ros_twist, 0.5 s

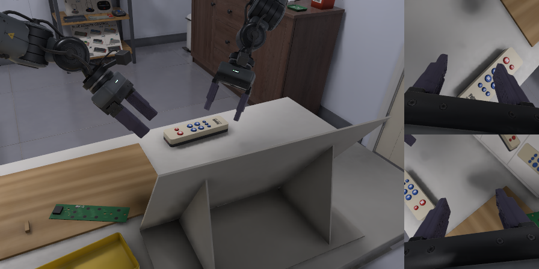R 269 -190 905, 64 34 -69, 53 -85 6, 74. L 333 29 862, 3 -58 -81, -95 -26 15, 74. Base. Camera 763 -655 1316, -49 68 -55, 80 60 3

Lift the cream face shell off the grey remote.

right_twist: {linear: {x: -0.066, y: 0.074, z: -0.080}, angular: {x: 0.19, y: -0.07, z: 0.59}}
right_gripper: {position: 0.074}
left_twist: {linear: {x: -0.107, y: -0.086, z: -0.034}, angular: {x: -0.27, y: -0.13, z: -0.63}}
left_gripper: {position: 0.074}
cmd_vel: {linear: {x: 0.000, y: 0.000}, angular: {z: 0.000}}
